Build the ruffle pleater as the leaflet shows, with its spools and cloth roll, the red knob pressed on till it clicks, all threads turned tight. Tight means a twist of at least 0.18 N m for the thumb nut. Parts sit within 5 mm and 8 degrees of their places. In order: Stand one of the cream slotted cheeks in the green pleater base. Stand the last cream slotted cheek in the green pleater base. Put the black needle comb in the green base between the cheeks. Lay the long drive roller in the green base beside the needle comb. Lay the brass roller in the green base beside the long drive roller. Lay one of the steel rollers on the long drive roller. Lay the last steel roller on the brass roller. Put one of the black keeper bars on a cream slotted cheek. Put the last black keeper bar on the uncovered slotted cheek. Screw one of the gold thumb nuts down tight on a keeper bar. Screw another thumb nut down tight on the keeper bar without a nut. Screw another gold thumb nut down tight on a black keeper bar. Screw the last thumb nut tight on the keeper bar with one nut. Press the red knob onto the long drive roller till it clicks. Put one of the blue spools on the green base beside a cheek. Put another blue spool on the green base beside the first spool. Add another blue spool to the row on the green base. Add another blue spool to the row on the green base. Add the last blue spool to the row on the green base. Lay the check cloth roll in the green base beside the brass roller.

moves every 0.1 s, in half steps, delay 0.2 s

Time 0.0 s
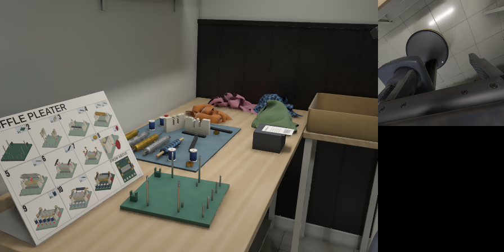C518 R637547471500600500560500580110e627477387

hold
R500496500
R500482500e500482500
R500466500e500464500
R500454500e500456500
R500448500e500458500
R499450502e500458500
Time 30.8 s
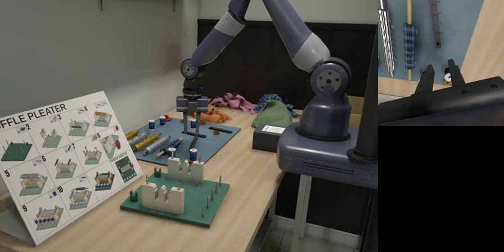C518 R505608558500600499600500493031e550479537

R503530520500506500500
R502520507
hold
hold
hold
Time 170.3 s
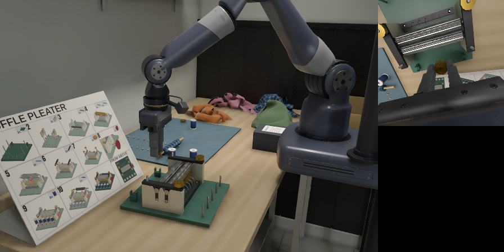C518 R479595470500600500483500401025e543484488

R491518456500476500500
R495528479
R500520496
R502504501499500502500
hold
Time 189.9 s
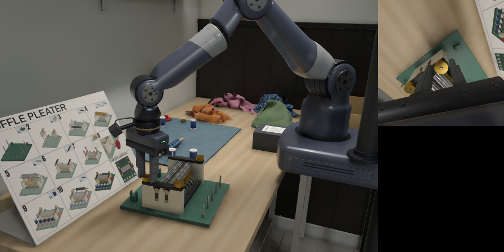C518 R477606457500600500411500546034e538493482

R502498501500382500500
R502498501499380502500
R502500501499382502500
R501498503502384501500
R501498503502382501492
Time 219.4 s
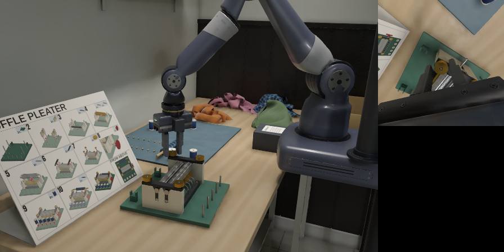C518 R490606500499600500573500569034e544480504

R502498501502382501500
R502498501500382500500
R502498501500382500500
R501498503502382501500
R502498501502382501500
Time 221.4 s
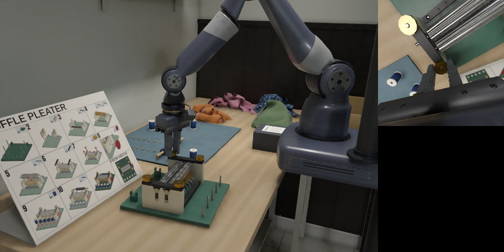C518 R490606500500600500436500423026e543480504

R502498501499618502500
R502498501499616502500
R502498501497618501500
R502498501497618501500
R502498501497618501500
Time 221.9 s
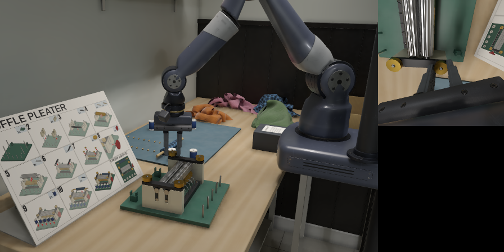C518 R490606500499600501402499519026e543480504

R502498501500620500500
R502498501500616500500
R502498501497616501500
R502498501497618501500
R502498501498618499500
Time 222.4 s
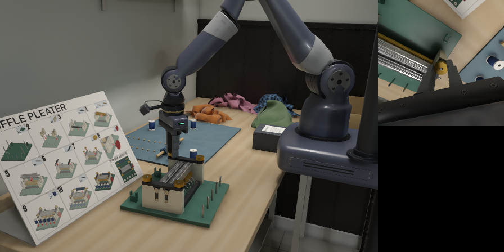C518 R490606500500600501473499596025e543480504

R502498501498620499500
R502498501497620501500
R502498501499616502500
R502498501497616501500
R502498501497616501500
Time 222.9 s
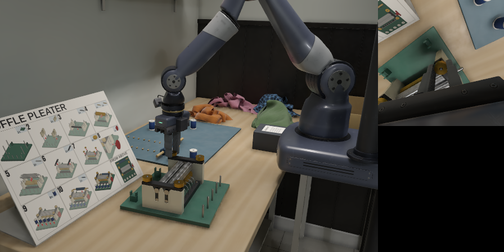C518 R490606500500600501575500566024e543480504

R502498501499616502500
R500498500499618502500
R500498500499618502500
R500498500499618502500
R500498500499618502500
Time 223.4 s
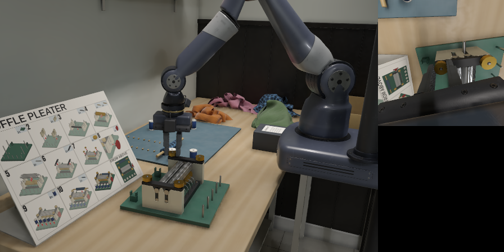C518 R491606500500600500593500462024e543480504

R500496500499610502500
R500496500499568502500
hold
R500496500499504502500
hold
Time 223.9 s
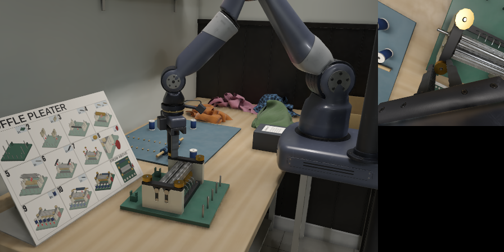C518 R491606500501600500531500405024e543480504

hold
R500496500499460502510
R500496500499420502500
R500496500501398503500
R502500501502386501500
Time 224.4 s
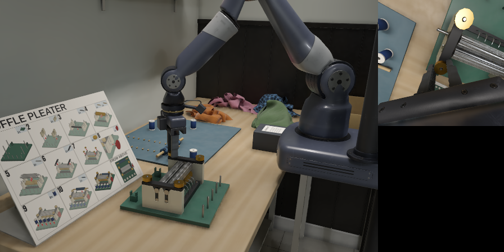C518 R490606500500600500549500413030e543480504

R504500501500382500500
R503498503500382500500
R501498503500382500500
R502498501500382500500
R502500501500382500500
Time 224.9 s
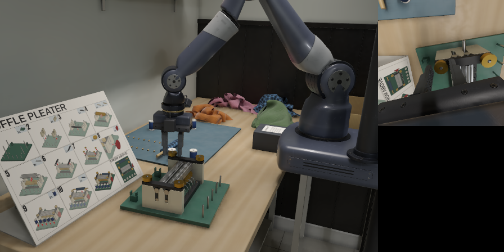C518 R490606500499600500600501502034e543480504

R502498501502382501500
R502498501502382501500
R502498501501382498500
R502500501501380498500
R502500501500382500500
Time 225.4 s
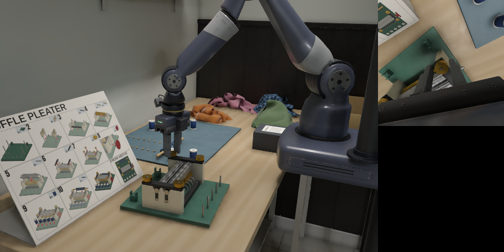C518 R490606500499600500542500591034e543480504

R504498501500382500500
R504498501502382501500
R502498501502380501500
R502498501500382500500
R501498503500382500500
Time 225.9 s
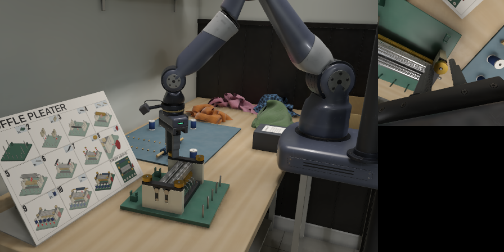C518 R490606500499600500436499577034e543480504

R501498503502382501500
R502498501502382501500
R502498501500380500500
R502500501500382500500
R502500501502382501492
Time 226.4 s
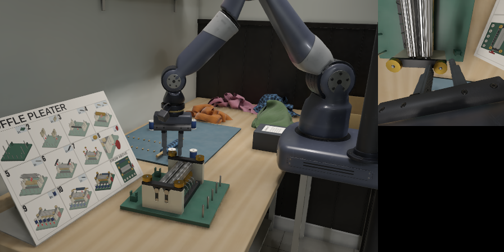C518 R490606500499600500403499476034e543480504

R504498501502382501500
R504498501500390500500
R502498501500432500492
R502498501500476500500
hold
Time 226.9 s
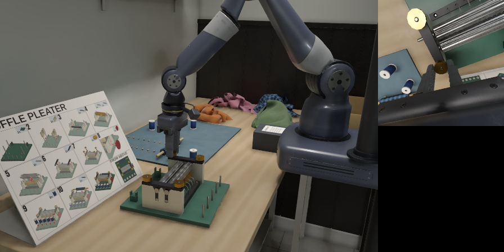C518 R490606500500600500472500404025e543480504

hold
R502498501500500500492
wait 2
R502498501500550500500
R502498501500600500500
R502498501500616500500
R502498501499616502500
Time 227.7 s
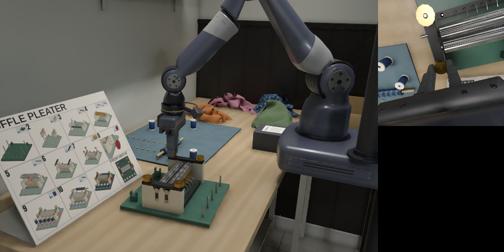C518 R490606500500600500452500412024e543480504

R502498501499616502500
R502498501497618501500
R502498501497618501500
R502498501499618502500
R502498501499616502500
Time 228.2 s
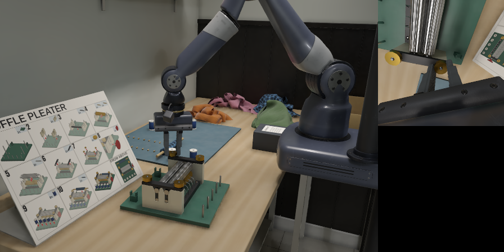C518 R490606500500600500400500504024e543480504

R500498500499616502500
R500498500499618502500
R500498500499616502500
R500498500499618502500
R502498501499618502500
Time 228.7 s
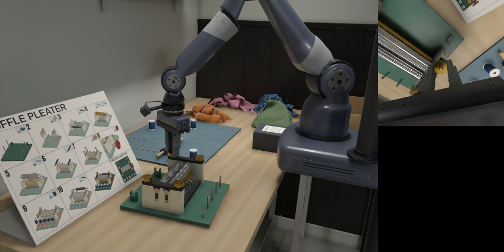C518 R490606500500600501459500591024e543480504

R502498501499618502500
R502498501499618502500
R502498501499618502500
R502498501499618502500
R502498501499616502500
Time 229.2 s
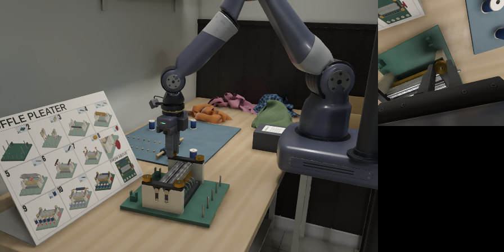C518 R490606500500600500564499577024e543480504

R502498501499616502500
R502498501499620502500
R502498501499622502500
R501498503499620502492
R501498503499612502500
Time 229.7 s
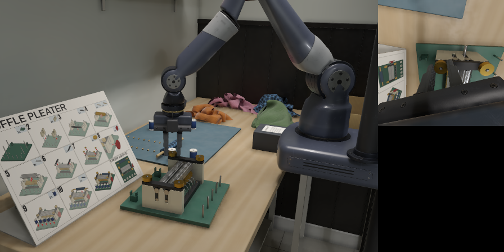C518 R490606500500600500598500478027e543480504

R502498501500570500500
R500498500500526500500
hold
hold
hold
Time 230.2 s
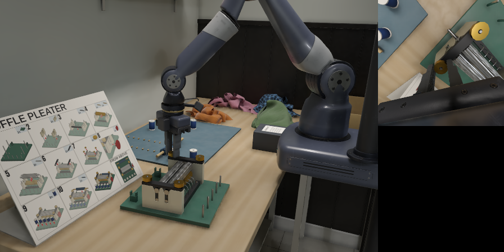C518 R490606500500600500565500424026e543480504

hold
R502498501499502502511
hold
R502498501500500500500
hold
hold
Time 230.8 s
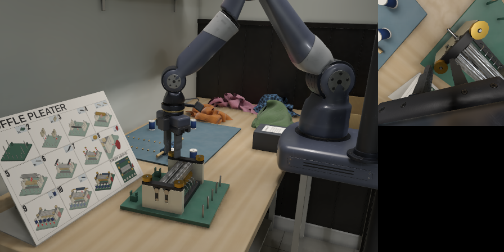C518 R490606500499600500564500423037e543480504

hold
R503482503
R503464508500502500531
R499454532499506504500
R496454561495512507500
R493472592492522510500
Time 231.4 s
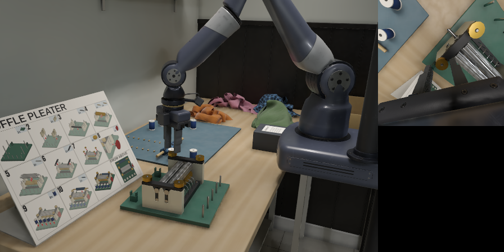C518 R490600503498600500563501422046e547477506

R490496616490530515500
R487510625489532517500
R488512628492532516500
R487512625494532517500
R487512625496530518500
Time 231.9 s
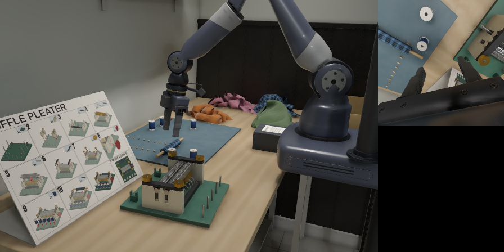C518 R487598533485599493540500408068e550476524

R488512628497530518500
R488512628497532518500
R489512626497532518500
R488512628499530519500
R488512628500530517500
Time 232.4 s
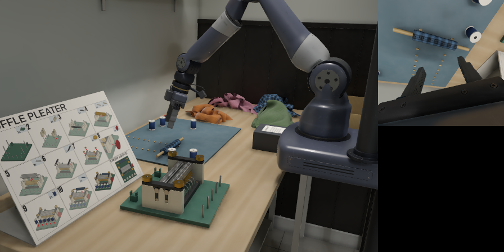C518 R483602568466594496511500401068e551482543

R487512630502532518500
R487512630502532518500
R487510630504530519500
R489510631506530519500
R488510632506532519500
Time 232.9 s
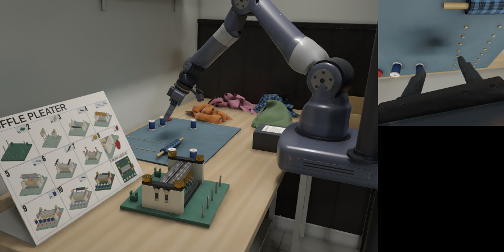C518 R479606604452587508482499402068e552493560

R488510632506532517500
R489510631508532518500
R488510632510532519500
R489512626511532517500
R492514612510528514500
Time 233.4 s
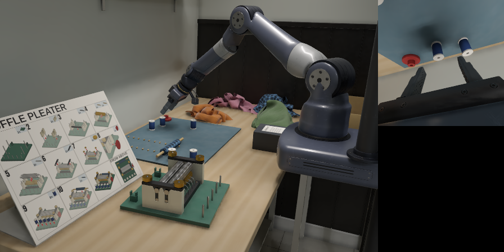C518 R476609641443577529454499411068e553511574

R491518591508522512500
R494524555505514508500
R496528522
R499518504
hold
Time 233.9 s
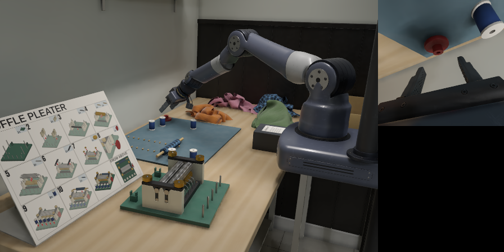C518 R474616662443571542440499420068e552529580

hold
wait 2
R500498496
R498496495
R500496496
hold
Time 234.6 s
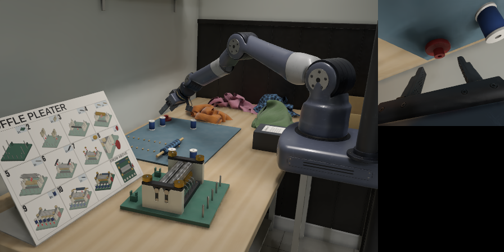C518 R474617661443570542440499420068e552529580

hold
R501498498
hold
R501508498
R498520499501500498500
R498528499
R500530500
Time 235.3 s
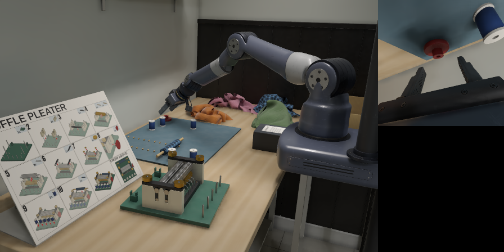C518 R474618661443571542440499420068e552531580

R503524499
R503518499
R500508500
hold
hold
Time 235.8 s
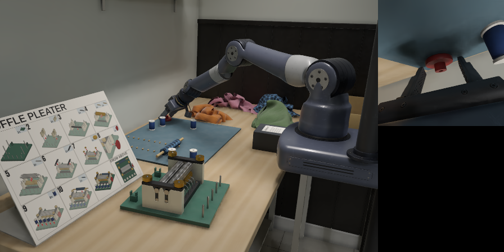C518 R473625661444571542440500420068e551537581

R503498499500500500460
R503498499500500500460
R501498498500500500460
R501498498500500500460
R501498498500500500490
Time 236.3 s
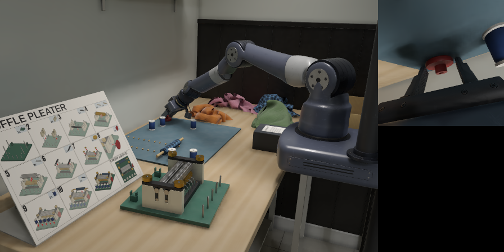C518 R473625661444571542440500420053e551537581

R503498499500500500490
R503498499500500500490
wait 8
R503482499
R503462497
R508438486
R512428473499496497500
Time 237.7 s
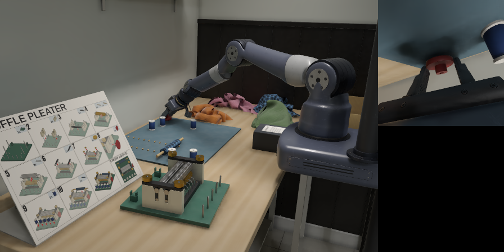C518 R473621661444571542440500420052e551533580

R518444458487484482500
R524472447477472466500
R532494439473466453500
R539504431473462447500
R545512427476460444500
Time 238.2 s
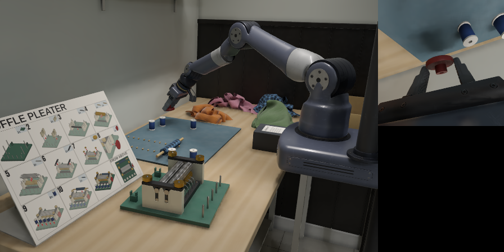C518 R479610649455587523455500411052e553520578

R550514425481460442500
R550514425486462441500
R550514425490462441500
R549512427494460438500
R550510429498460437500
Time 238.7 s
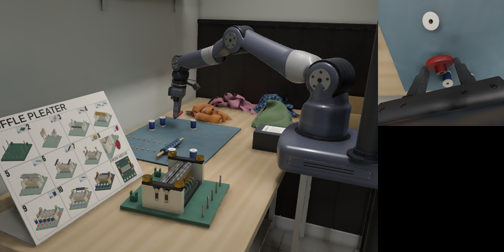C518 R491614630503600500491500400052e545525573

R548510435504460438500
R545506444509462442500
R540506451514462441500
R535506460515464444500
R530514460510474461500
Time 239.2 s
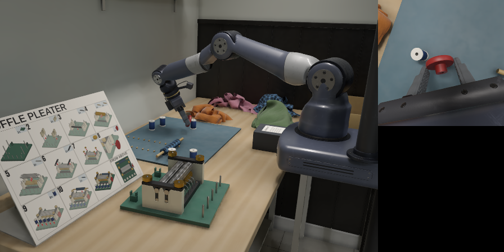C518 R503616614553583516527501404052e534528561

R524524460507488481500
R516524476
R505520491
R503514499
R503508499
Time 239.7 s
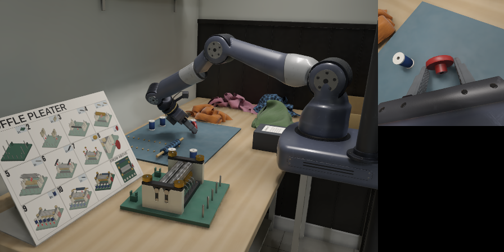C518 R508622606565571527539500408052e530531555

R503502499500498500500
hold
hold
R503502499500500500510
R503502499500500500507
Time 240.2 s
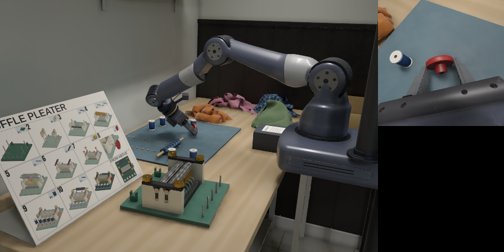C518 R508622606565571528539500408052e530531555

hold
R500498500
R500498500497500507500
R503498499494500515500
R504498500488500525500
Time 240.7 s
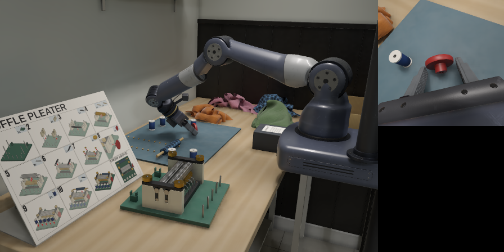C518 R508623606564572527540500408059e530530555

R504500501483500539500
R504498501480500548500
R503498499479500550500
R503500499480500548500
R504500500480500548500
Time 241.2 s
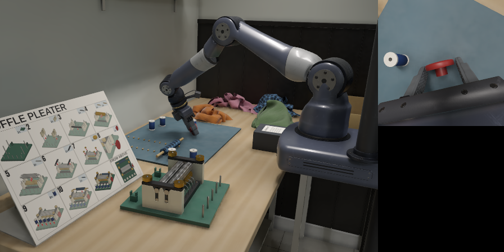C518 R508623606534593515540500408059e539511560

R504496500481502544500
R504496501487502534500
R502498501492500521460
R503498499496500509460
R503498499499500502460
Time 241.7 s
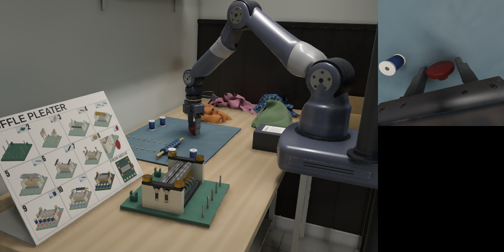C518 R509623607501600501539501408055e550502566

R501498498500500500490
R501498498500500500490
R500498500500500500490
hold
hold
R503498499
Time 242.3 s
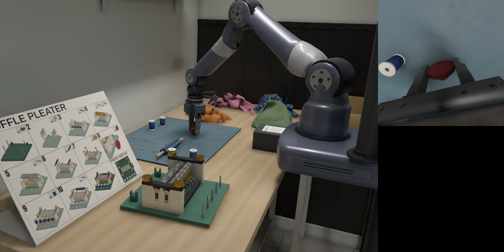C518 R508623607500600500539501408052e550502566

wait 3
R501482496
R502466490500498500500
R503458458500490500500
R501462423498482499500
R501472396498476499500
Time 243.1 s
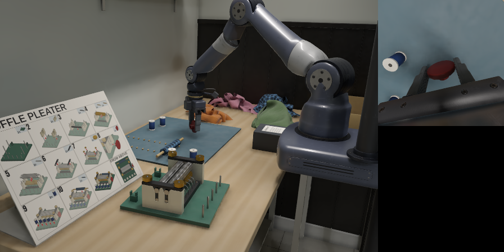C518 R509617603500600500542501409052e552496562

R501480379500470500500
R501486372500468500500
R502488370498468499500
R503488373498468499500
R503488373498470499500
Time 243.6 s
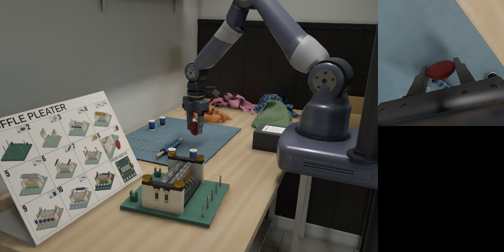C518 R508612571500600500565500424052e550483545

R503488373498470499500
R501488374500468500500
R501488372499468502500
R501490374497468501500
R502498381498466499500
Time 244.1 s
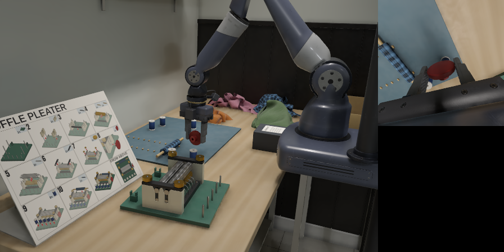C518 R509609535500600501585501447052e550476525

R501510391498468499500
R500530416498480499500
R502546445498492499500
R499548474
R500540494
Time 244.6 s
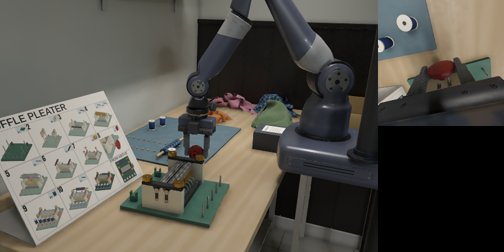C518 R509615510500600500594500467052e545479510

R502522501
hold
hold
hold
hold
R501498503
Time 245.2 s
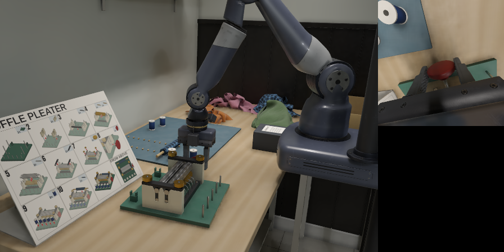C518 R509620509500600500594500467052e541483509

hold
R501500503
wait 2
R502498501
R502498501502500501500
R501500498504500500500
R500500494
R498500493
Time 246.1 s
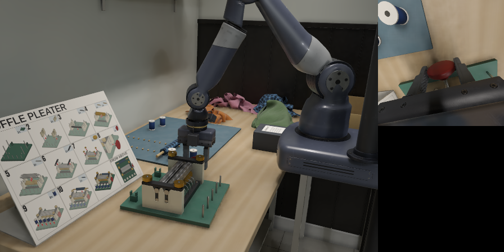C518 R509620509500600501594500467052e541483509

R500500496
R500500494
R498498493
R498498493
R499498491
